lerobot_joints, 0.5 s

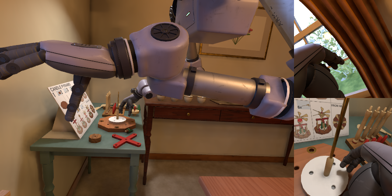R joints -34 25 103 -7 -38 78, 303 -425 86, 19 24 -95, 68 -73 -5, 74, tips 15 2 124, 25 91 126, 5 91 126, -11 40 66, -27 38 59. L joints -36 22 134 -29 -33 59, 388 333 342, 61 -1 -79, -77 -26 -58, 96, tips 15 12 123, 26 -105 124, 5 -106 125, -16 -106 122, -40 -102 103. Torso joints 679. Base. Camera 225 601 406, -6 -98 -20, -100 4 7
{"right_j1.pos": -33.8, "right_j2.pos": 25.1, "right_j3.pos": 102.9, "right_j4.pos": -7.0, "right_j5.pos": -38.0, "right_j6.pos": 78.0, "right_grip.pos": 77, "right_thumb_x.pos": 14.6, "right_thumb_y.pos": 2.3, "right_thumb_z.pos": 124.4, "right_index_x.pos": 24.5, "right_index_y.pos": 90.8, "right_index_z.pos": 125.6, "right_middle_x.pos": 5.0, "right_middle_y.pos": 91.0, "right_middle_z.pos": 125.6, "right_ring_x.pos": -11.3, "right_ring_y.pos": 40.3, "right_ring_z.pos": 65.8, "right_little_x.pos": -27.1, "right_little_y.pos": 37.6, "right_little_z.pos": 59.1, "left_j1.pos": -35.9, "left_j2.pos": 22.4, "left_j3.pos": 134.0, "left_j4.pos": -29.0, "left_j5.pos": -32.5, "left_j6.pos": 59.5, "left_grip.pos": 100, "left_thumb_x.pos": 15.0, "left_thumb_y.pos": 12.0, "left_thumb_z.pos": 123.1, "left_index_x.pos": 25.9, "left_index_y.pos": -105.4, "left_index_z.pos": 124.4, "left_middle_x.pos": 5.0, "left_middle_y.pos": -106.2, "left_middle_z.pos": 125.3, "left_ring_x.pos": -16.1, "left_ring_y.pos": -106.3, "left_ring_z.pos": 121.7, "left_little_x.pos": -39.7, "left_little_y.pos": -102.0, "left_little_z.pos": 103.2, "t1.pos": 679.0, "forward.pos": 0.0, "left.pos": 0.0, "turn_left.pos": 0.0}

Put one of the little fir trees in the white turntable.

{"right_j1.pos": -30.2, "right_j2.pos": 12.0, "right_j3.pos": 104.6, "right_j4.pos": -21.9, "right_j5.pos": -55.8, "right_j6.pos": 90.6, "right_grip.pos": 77, "right_thumb_x.pos": 14.6, "right_thumb_y.pos": 2.4, "right_thumb_z.pos": 124.4, "right_index_x.pos": 24.6, "right_index_y.pos": 91.0, "right_index_z.pos": 125.6, "right_middle_x.pos": 5.0, "right_middle_y.pos": 91.2, "right_middle_z.pos": 125.6, "right_ring_x.pos": -11.5, "right_ring_y.pos": 40.2, "right_ring_z.pos": 65.3, "right_little_x.pos": -27.1, "right_little_y.pos": 37.6, "right_little_z.pos": 59.2, "left_j1.pos": -35.9, "left_j2.pos": 22.3, "left_j3.pos": 134.0, "left_j4.pos": -28.9, "left_j5.pos": -32.5, "left_j6.pos": 59.3, "left_grip.pos": 100, "left_thumb_x.pos": 15.0, "left_thumb_y.pos": 11.9, "left_thumb_z.pos": 123.1, "left_index_x.pos": 25.9, "left_index_y.pos": -105.4, "left_index_z.pos": 124.4, "left_middle_x.pos": 5.0, "left_middle_y.pos": -106.2, "left_middle_z.pos": 125.3, "left_ring_x.pos": -16.1, "left_ring_y.pos": -106.3, "left_ring_z.pos": 121.7, "left_little_x.pos": -39.7, "left_little_y.pos": -102.0, "left_little_z.pos": 103.2, "t1.pos": 679.0, "forward.pos": 0.0, "left.pos": 0.0, "turn_left.pos": 0.0}
